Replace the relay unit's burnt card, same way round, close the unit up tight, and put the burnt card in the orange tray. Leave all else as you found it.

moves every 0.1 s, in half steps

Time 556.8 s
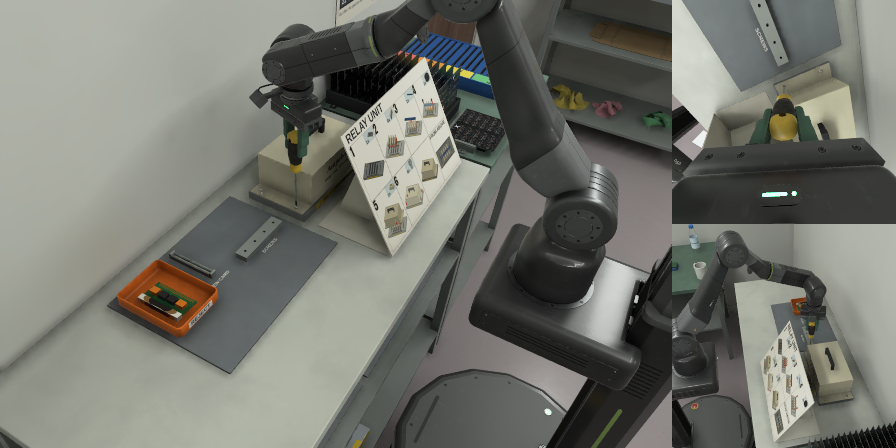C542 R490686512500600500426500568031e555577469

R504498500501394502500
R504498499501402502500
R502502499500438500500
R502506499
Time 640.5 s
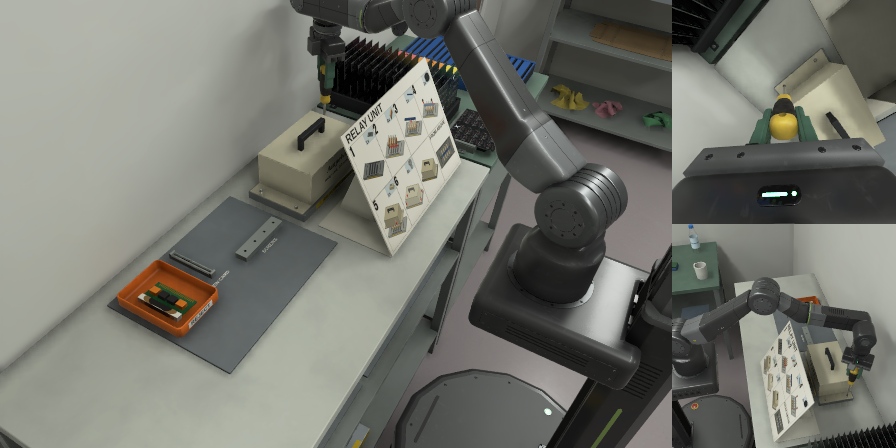C542 R505686586500600500549500413031e554603511

R500498496500398500500
R499498496500396500500
R499496498500396500500
R501496497498394501500
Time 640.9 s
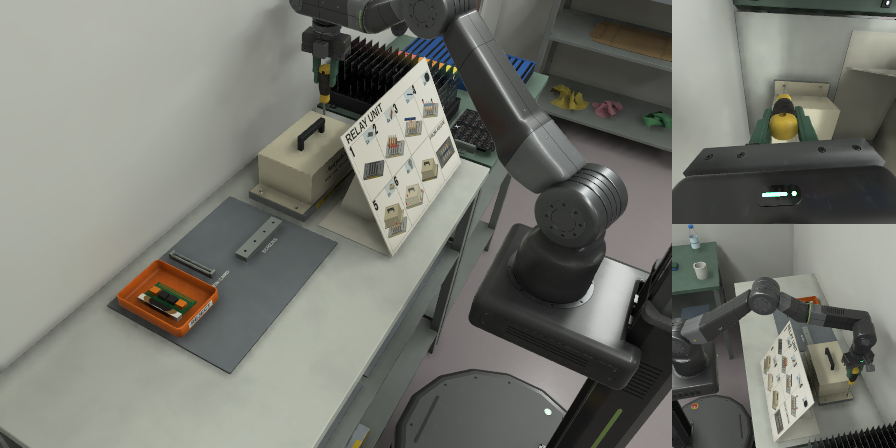C542 R505686586500600500596500471031e554603511

R501498497498394501500
R501498497501396502500
R500498496501396502500
R500496496500394500500
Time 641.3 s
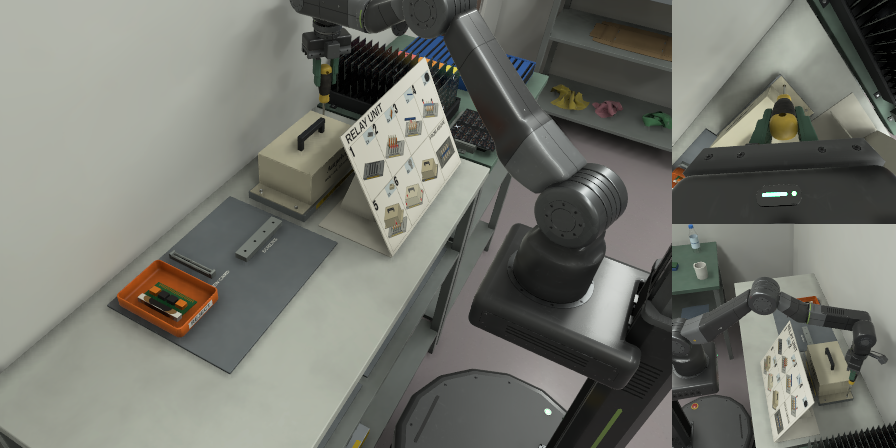C542 R505686586500600500588500547031e554603511

R501498497500394500500
R501498497500394500500
R503498497500394500500
R503498497500396500500
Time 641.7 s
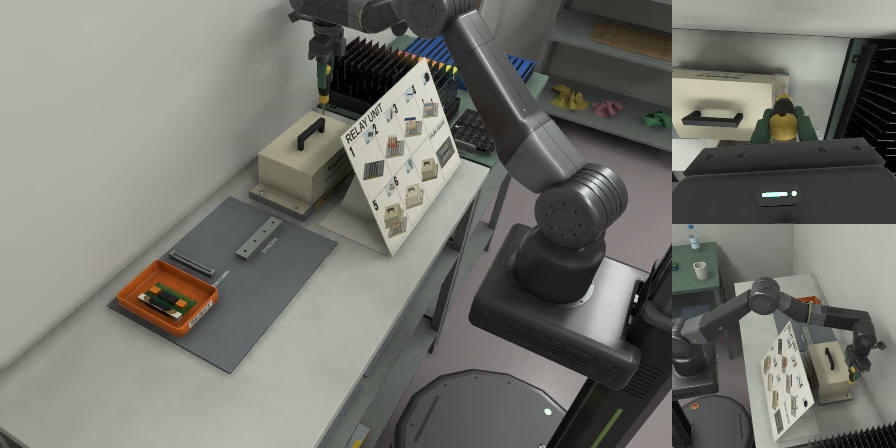C542 R505686585500600500538500593031e554603511

R501498497500396500500
R501496497500394500500
R500498496500394500500
R501498497501394502500
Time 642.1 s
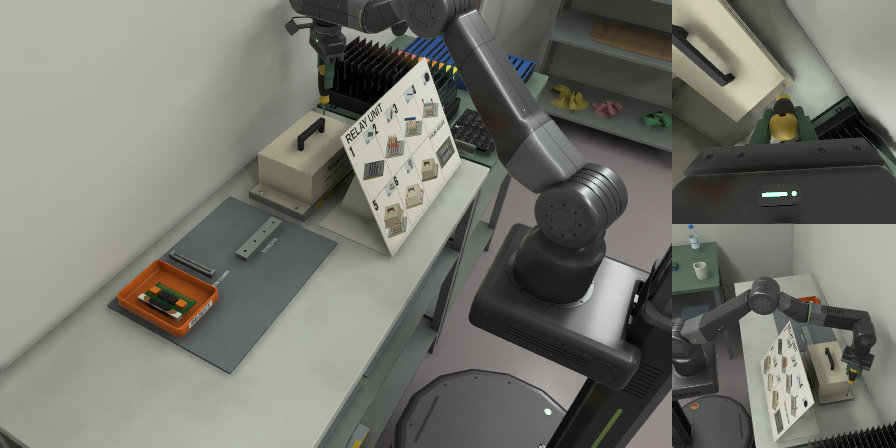C542 R505686585501600500453500588031e554603511

R501498497501394502500
R504496499500396500500
R503498497500396500500
R501498497500394500500
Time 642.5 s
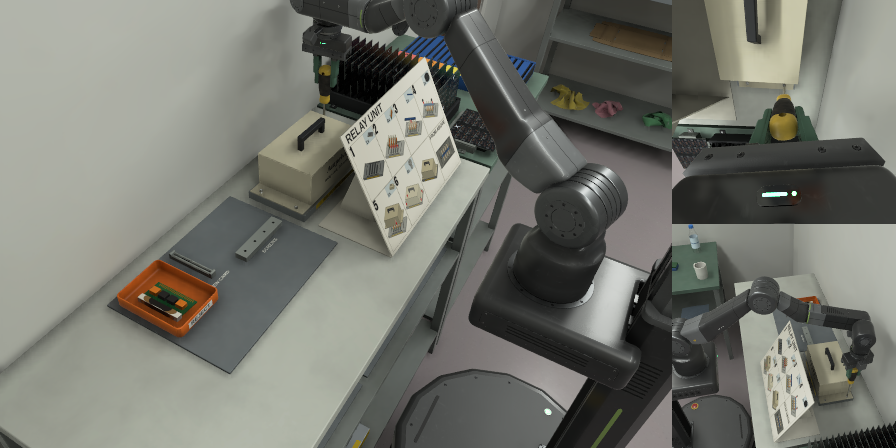C542 R505686585500600500404500529031e554603511

R501498497500394500500
R501498497500402500500
R501500497500438500500
R501502497
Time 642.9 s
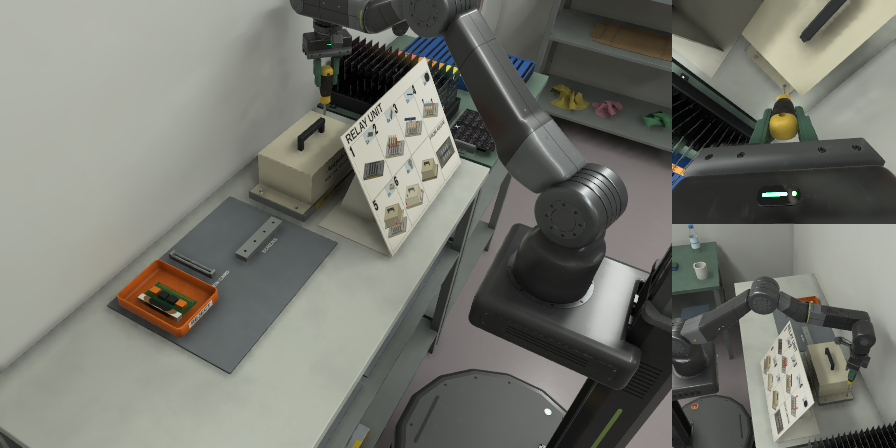C542 R505687585500600500406501465031e554603511

R501504497
R501504497
R502504499500500500500
hold
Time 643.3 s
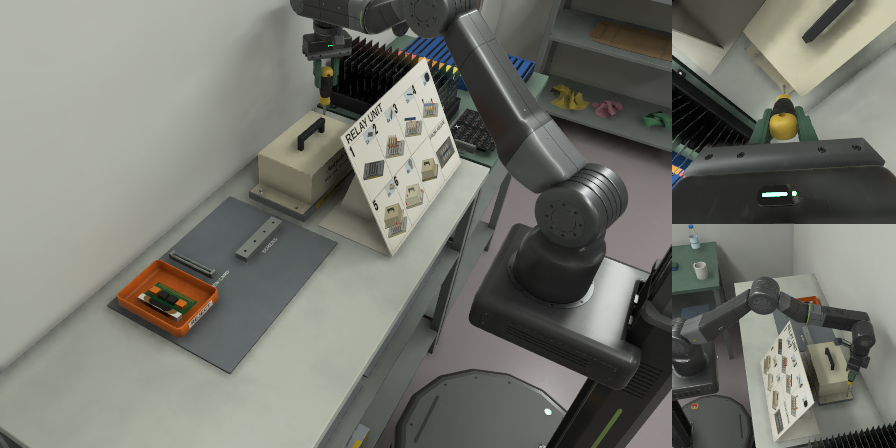C542 R505687585500600500407500463031e554603511

hold
R501502497
R501502497500508500500
R501502497500544500500
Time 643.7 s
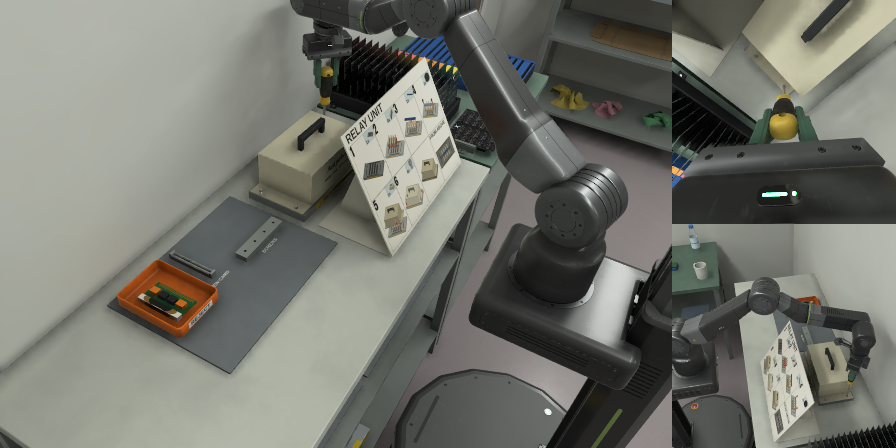C542 R505687586500600500405500469031e554603511

R501502497502584499500
R500502496502604499500
R500502496502608499500
R499502498500608500500
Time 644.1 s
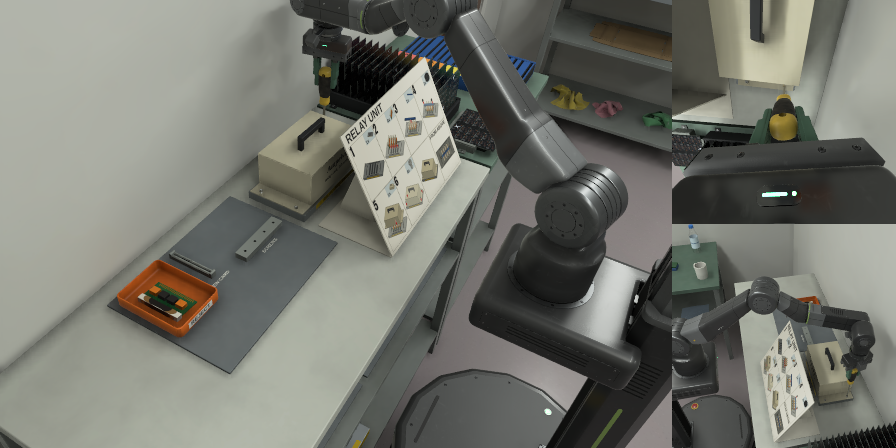C542 R505687585500600500409500542031e554603511

R499502498500608500500
R499502498500608500500
R501502497502610499500
R501502497500610500500
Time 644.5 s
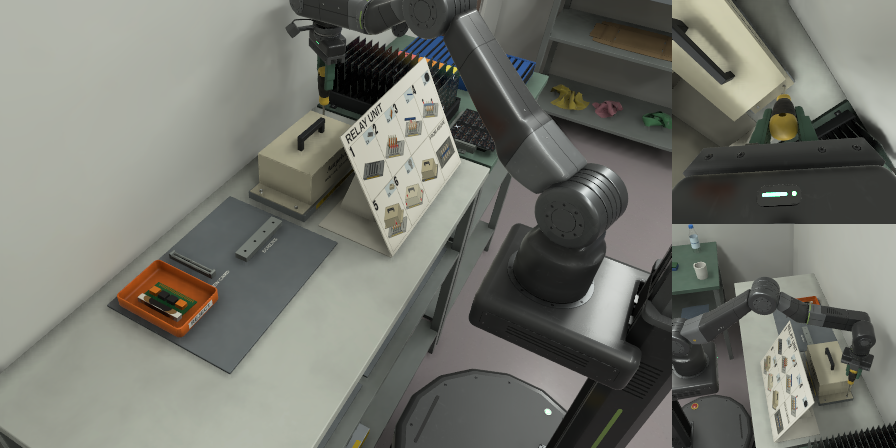C542 R505687585500600500467500594031e554603511

R501502497500608500500
R499502498500608500500
R499502498502608499500
R499502498500608500500
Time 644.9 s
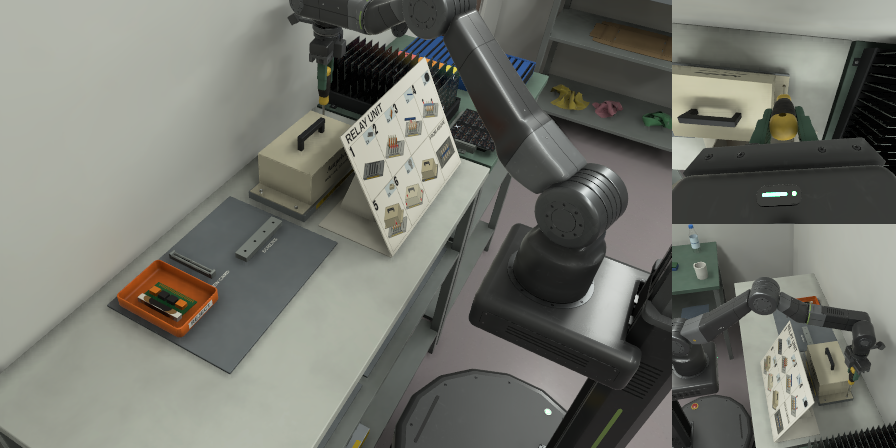C542 R505687585500600500544500590031e554603511

R501502497500610500500
R501502497500610500500
R501502497500608500500
R501502497500608500500
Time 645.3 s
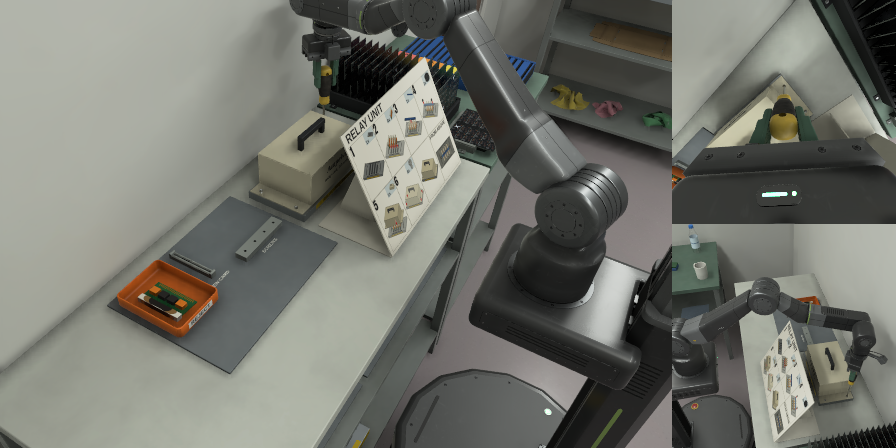C542 R505687586500600500595500532031e554604511

R502502499500608500500
R501502497500608500500
R501502497500610500500
R501502497500610500500
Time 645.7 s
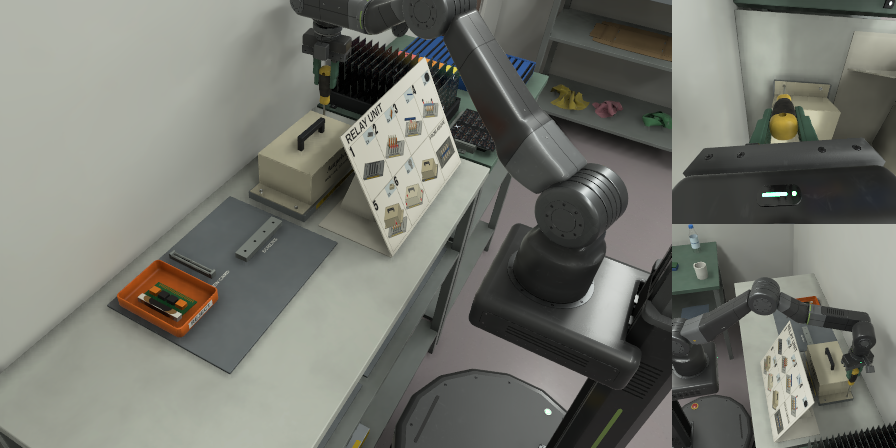C542 R505687586500600500593500463031e554604511

R501502497500608500500
R501502497500608500500
R501502497500600500500
R501496497500556500500
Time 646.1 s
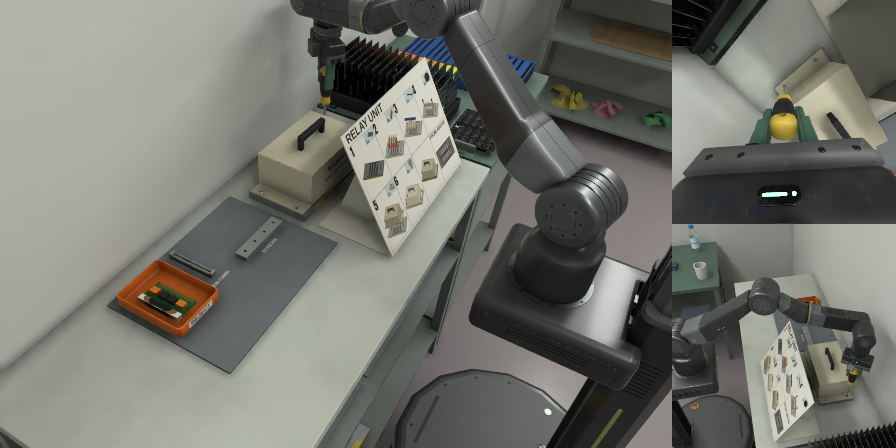C542 R505687586500600500536500407031e554604511

R501490497500504500500
R499490498500452500500
R499494498500414500500
R500498496500398500500
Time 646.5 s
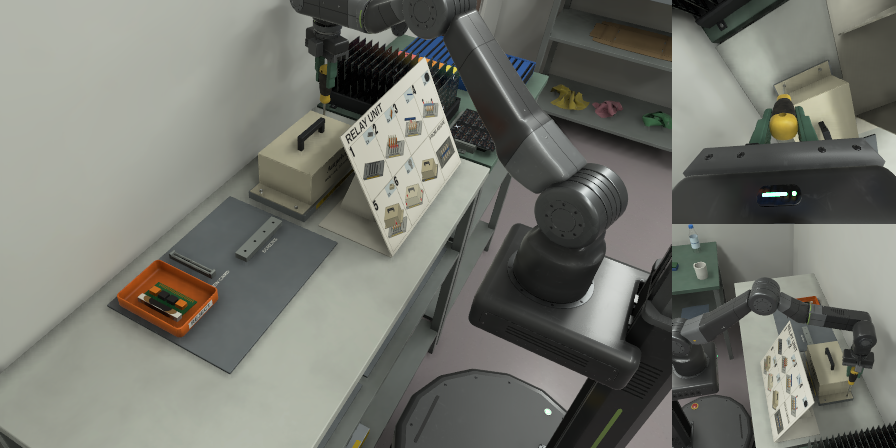C542 R505687586500600500571500430031e554604511

R500496496500396500500
R500496496500396500500
R501498497500394500500
R501498497500394500500
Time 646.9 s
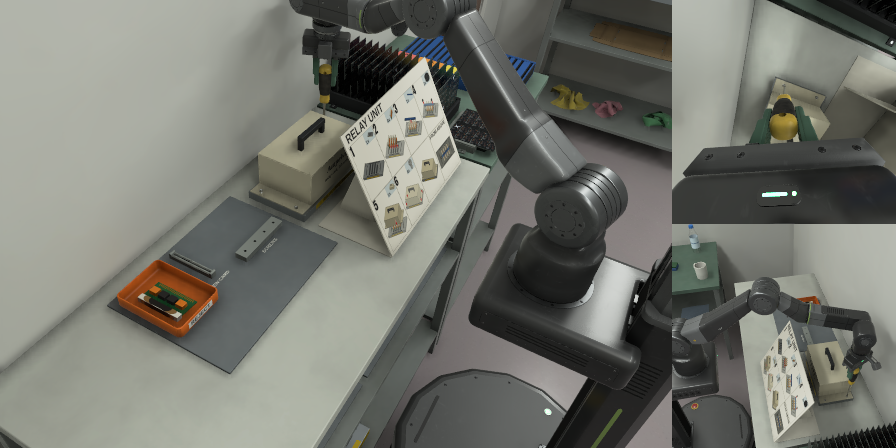C542 R505687586500600500600500491031e554603511

R501498497500396500500
R500498496498396501500
R500498496498394501500
R501498497501394502500
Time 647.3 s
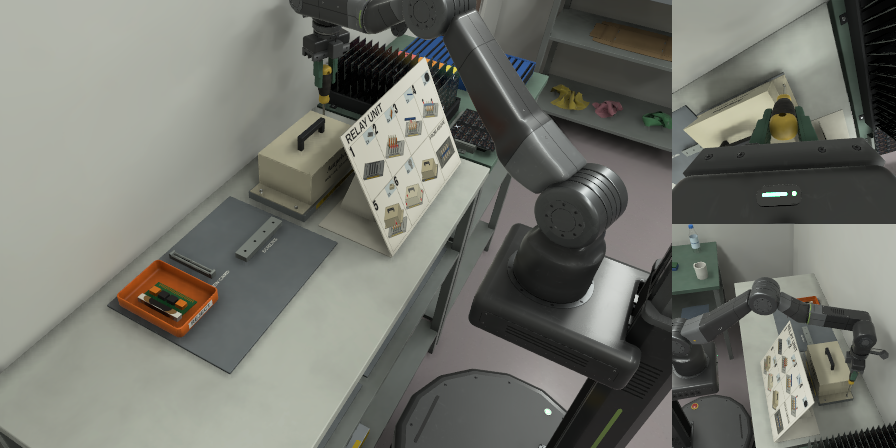C542 R505687585500600499571500571031e554604511

R501496497501394502500
R501496497500394500500
R501498497500396500500
R501498497500396500500
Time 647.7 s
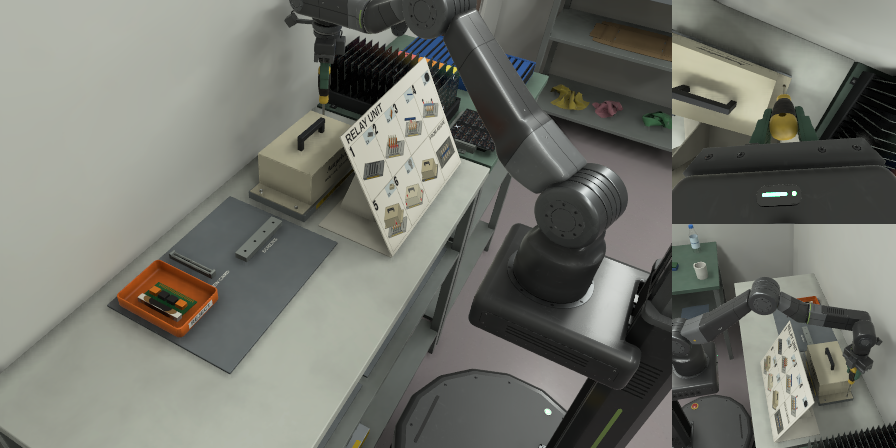C542 R505687585500600500500500600031e554603511

R503498497500394500500
R503498497500394500500
R501498497501394502500
R501496497501396502500
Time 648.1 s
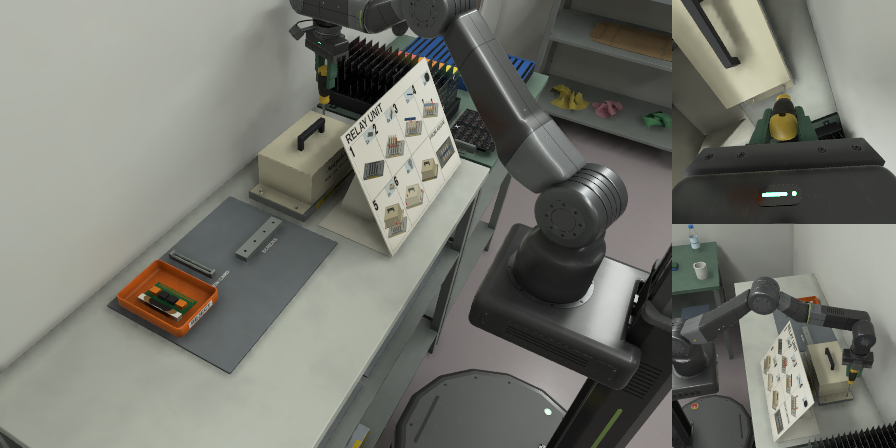C542 R505687585500600500436500577031e554603511

R501496497500396500500
R501498497500394500500
R501500497500394500500
R501498497501394502500
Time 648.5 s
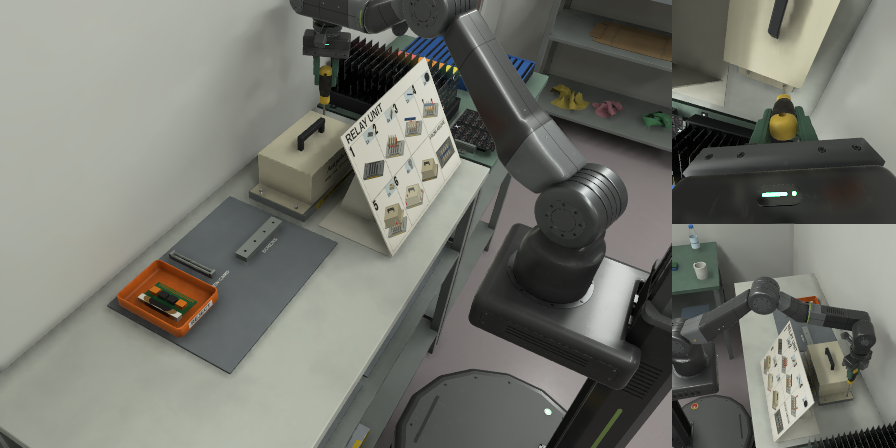C542 R505687585500600500400500500031e554603511

R501496497501402502500
R502500499500438500500
R502504499
R501504497
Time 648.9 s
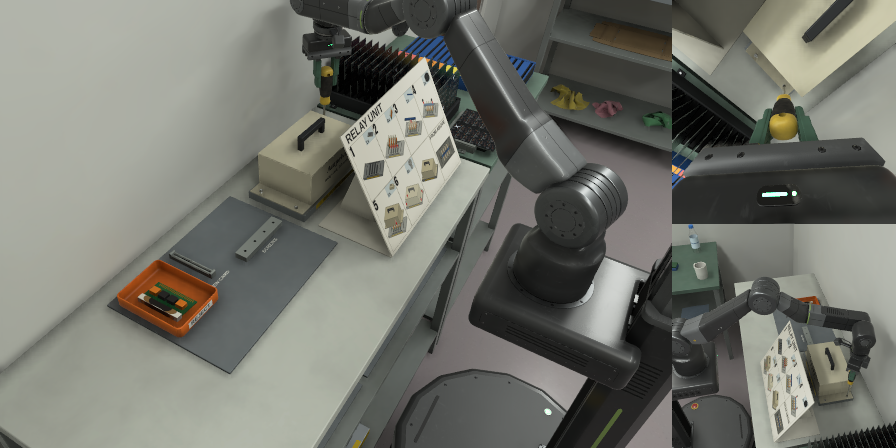C542 R505687586500600500407500463031e554603511

R501504497
R501502497
hold
R501502497500500500500
hold
R501502497500506500500
R501502497500544500500
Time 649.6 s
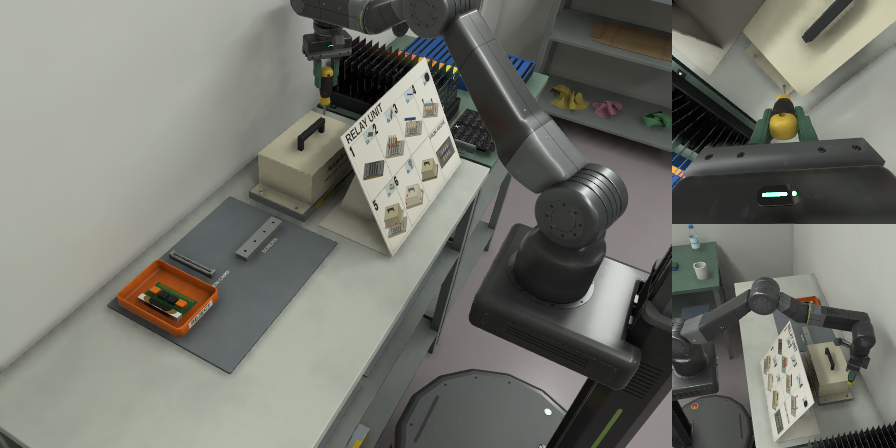C542 R505687585500600500406500465031e554603511

R501502497500584500500
R500502496502604499500
R500502496502608499500
R499502498500610500500
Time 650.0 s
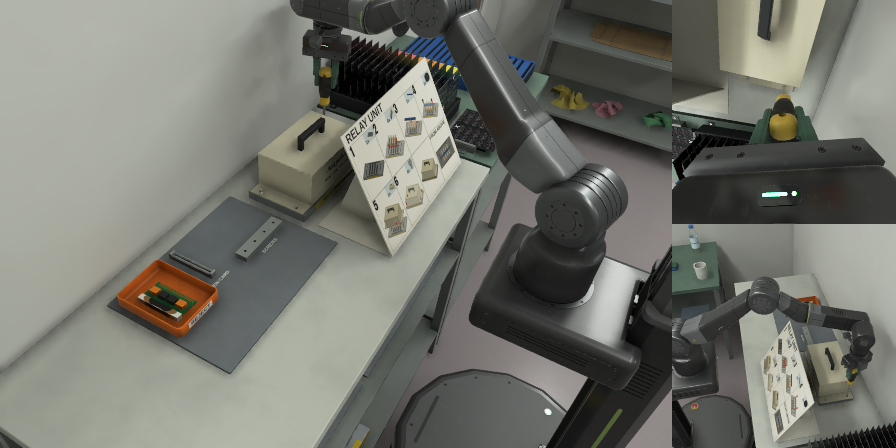C542 R505688585500600501405500532031e554603511

R499502498500610500500
R499502498500608500500
R501502497502608499500
R501502497500608500500
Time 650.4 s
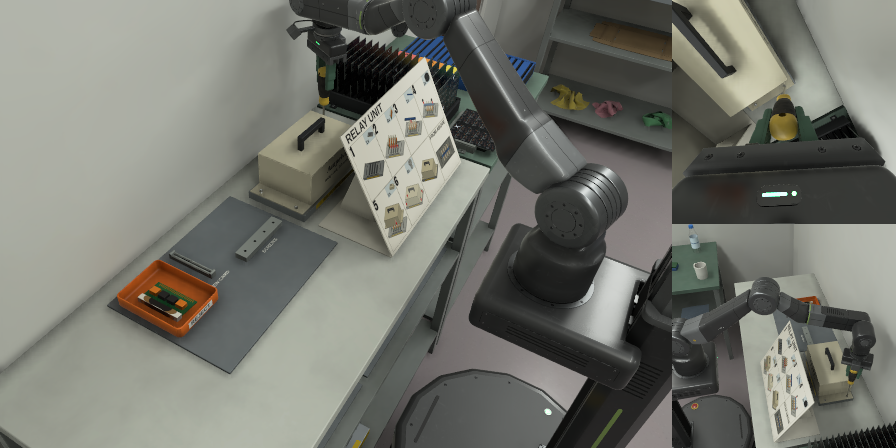C542 R505688585500600500457500590031e554603511

R501502497500608500500
R499502498500610500500
R499502498500610500500
R501502497500608500500
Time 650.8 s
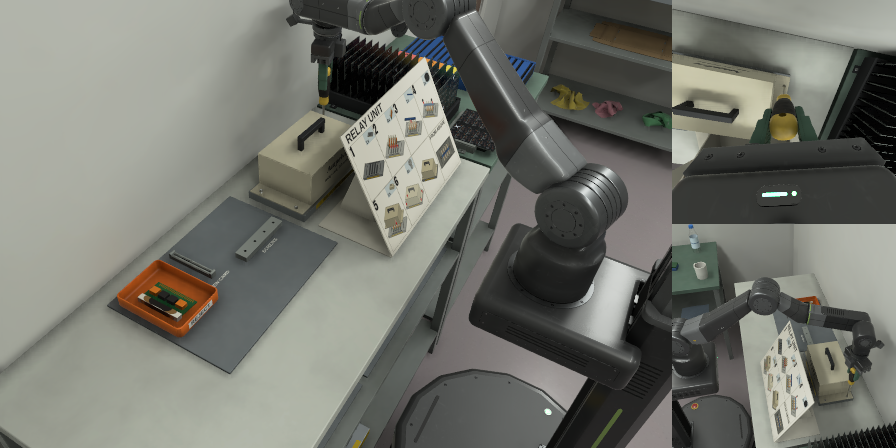C542 R505688585500600500525500597031e554604511

R501502497502608499500
R501502497500608500500
R502502499500608500500
R502502499500610500500
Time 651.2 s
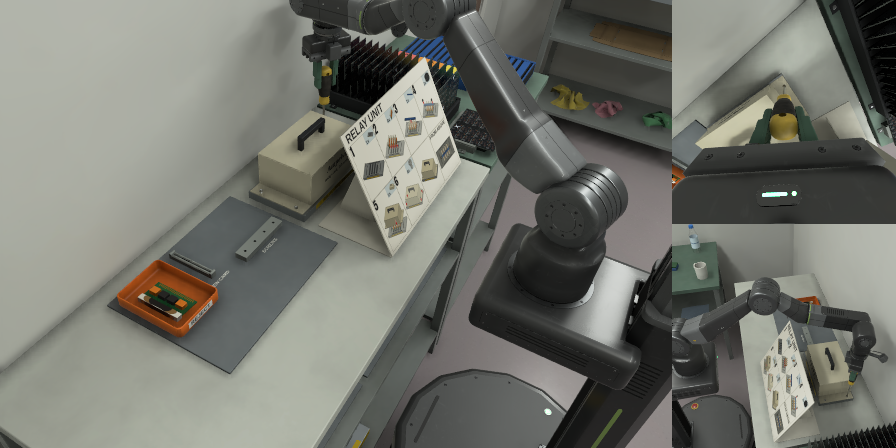C542 R505688586500600500591500541031e554604511

R501502497500610500500
R501502497502608499500
R501502497502608499500
R502502499500610500500
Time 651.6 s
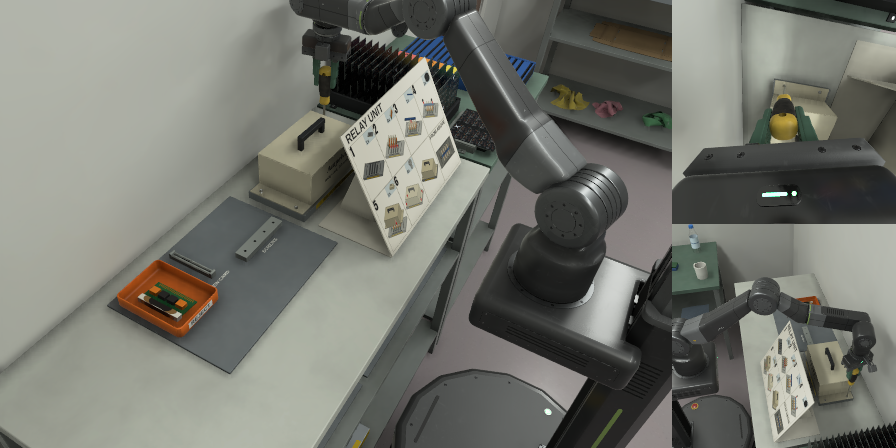C542 R505688586500600500593500463031e554604511

R502502499500610500500
R501502497500608500500
R501502497502600499500
R501496497502556499500
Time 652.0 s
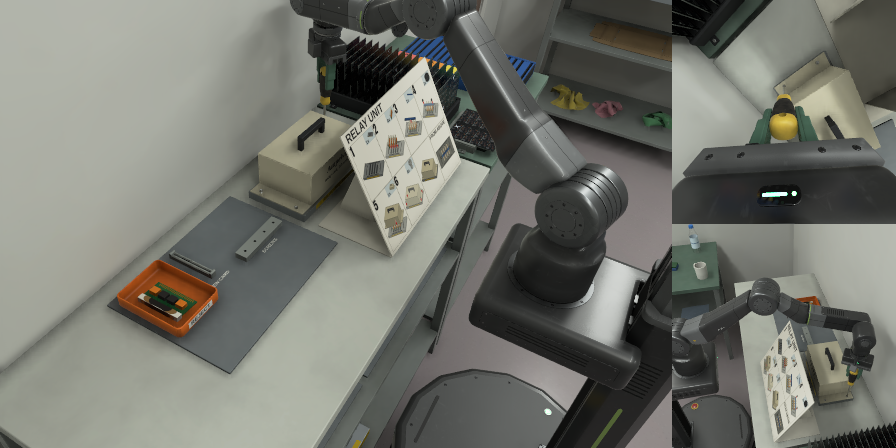C542 R505688586500600500541500409031e554604511

R501490497500504500500
R501490497500452500500
R501494497500414500500
R499498498500398500500
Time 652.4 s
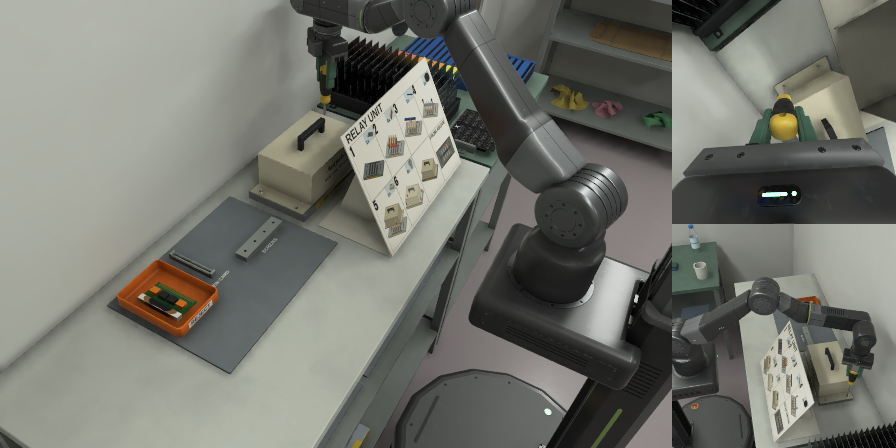C542 R505687586500600500556500417031e554603511

R499498498500396500500
R500496496500394500500
R500496496500394500500
R501498497498396501500
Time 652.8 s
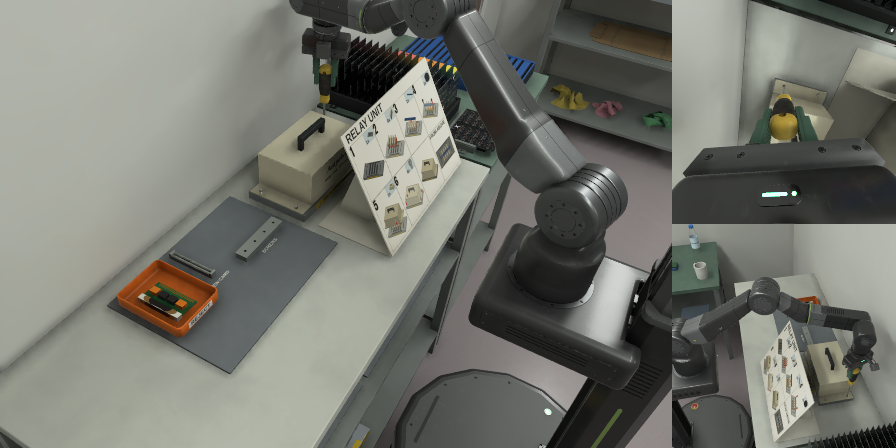C542 R505687586500600500600500491031e554603511

R501498497498396501500
R501498497500394500500
R500496496501394502500
R500498496500394500500
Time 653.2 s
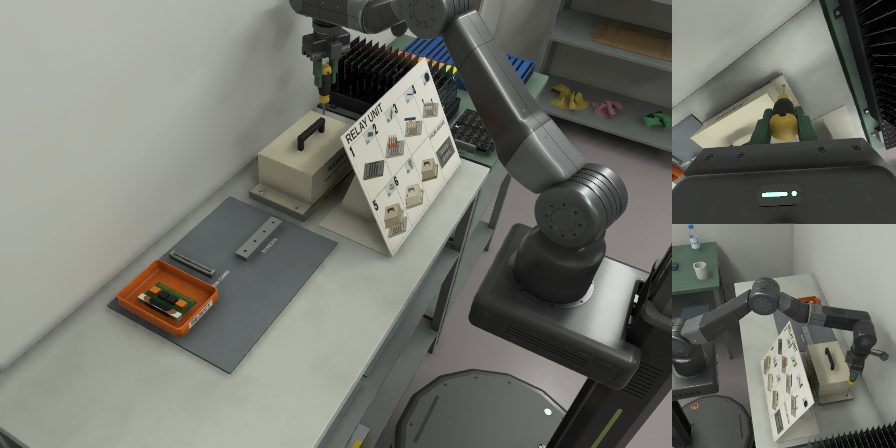C542 R505687586500600500577500564031e554603511

R501498497500396500500
R501498497500396500500
R503496497500394500500
R503498497500394500500
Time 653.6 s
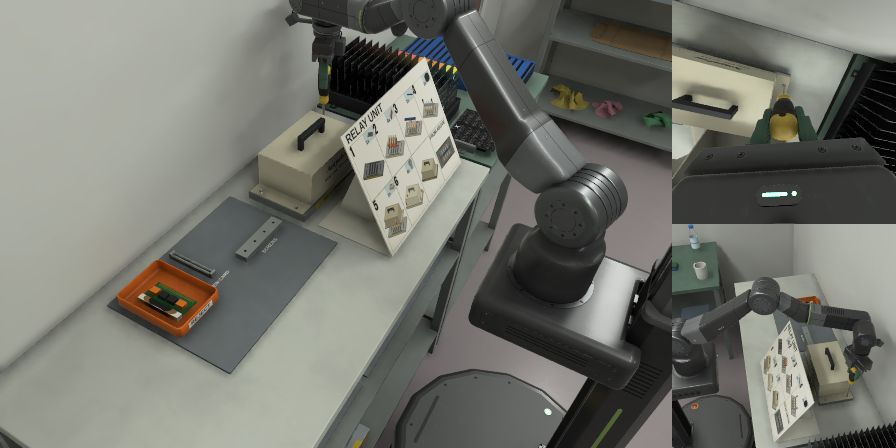C542 R505687585500600500520500598031e554603511

R501498497501394502500
R501498497500394500500
R503496497500396500500
R501498497500396500500
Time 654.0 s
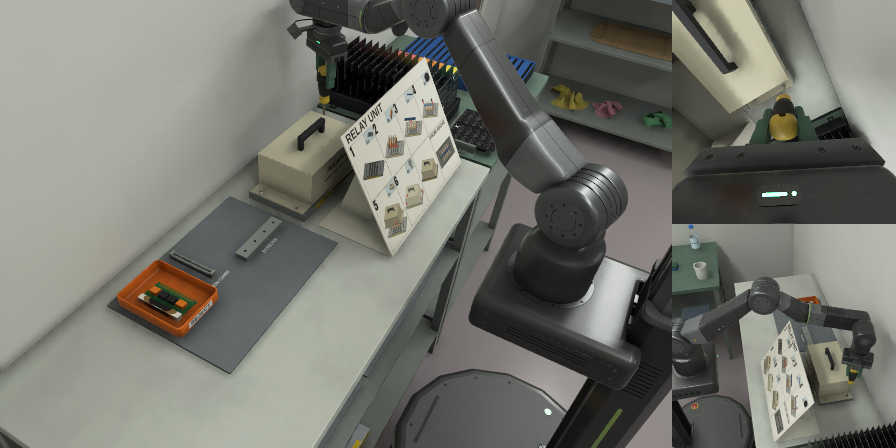C542 R505687585500600500436500577031e554603511

R501498497500394500500
R501498497500394500500
R501498497498394501500
R502498499499396503500
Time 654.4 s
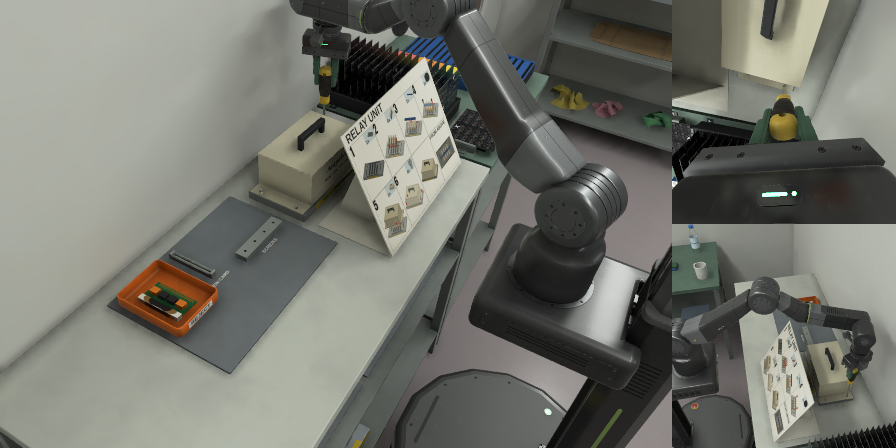C542 R505687585500600500400500509031e554603511

R502498499501402502500
R501500497500438500500
R500502496500478500500
R501504497
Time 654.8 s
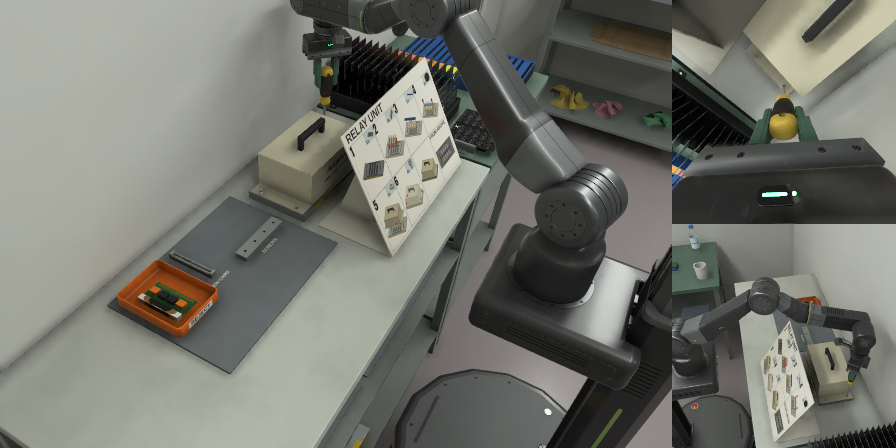C542 R505687586500600500407500463031e554603511

R501504497
hold
hold
R501502497500542500500
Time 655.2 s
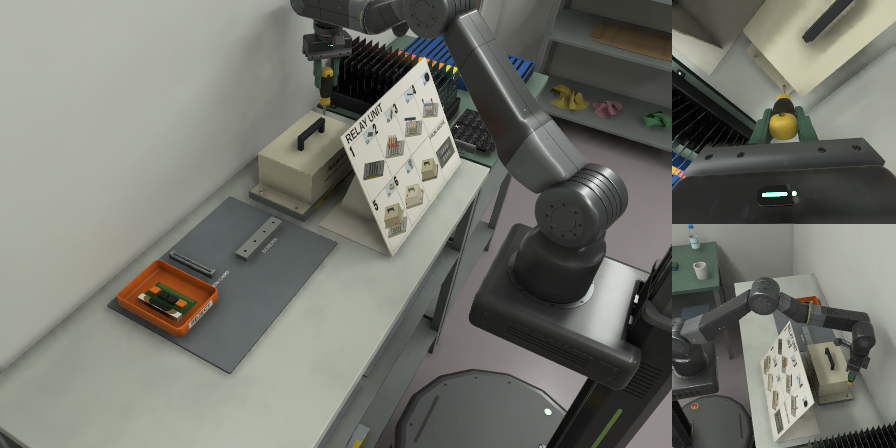C542 R505688586500600500407500463031e554603511

R501502497500586500500
R501502497502604499500
R499502496502606499500
R499502498502608499500
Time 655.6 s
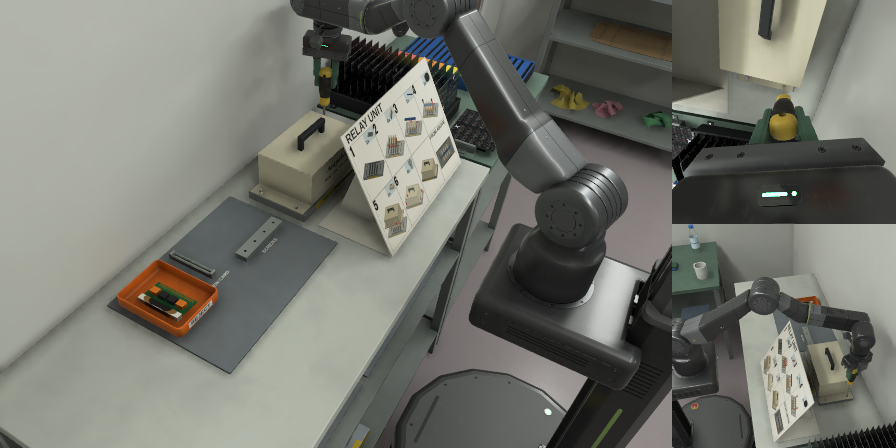C542 R505688585500600500405500531031e554603511

R499502498500608500500
R501502497500608500500
R501502497500606500500
R501502497502606499500
